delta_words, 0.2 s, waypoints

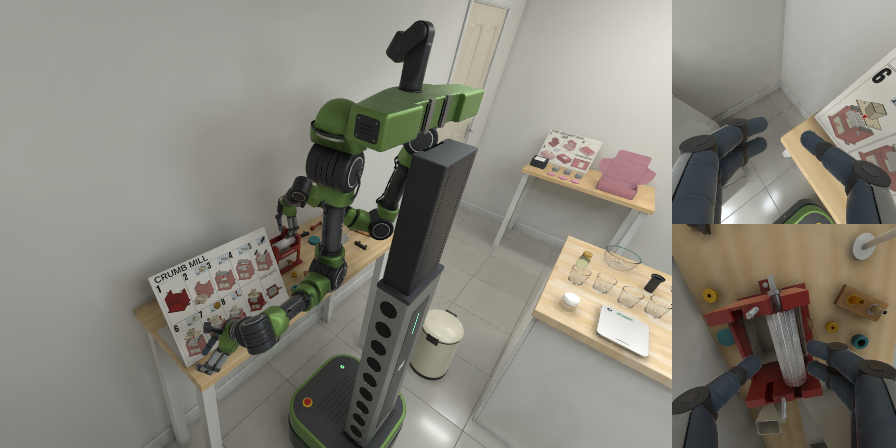R -123 817 1196, -4 100 -5, 68 -1 -73, 45, tips 0 -32 146, 12 30 146, -12 30 147. L -268 859 603, -63 77 -12, -19 0 98, 32, tips 0 25 145, 12 -24 146, -12 -24 147. Base. Camera 981, 6 53 84, 99 -11 0

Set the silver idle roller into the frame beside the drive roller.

R right 6 up 21 away 33 tipnear 12 cw 23 tipleft 8 close 1t500500500i500500500m500500500 L right 0 tipnear 1 close 1t500500500i500500500m500500500 B500500500
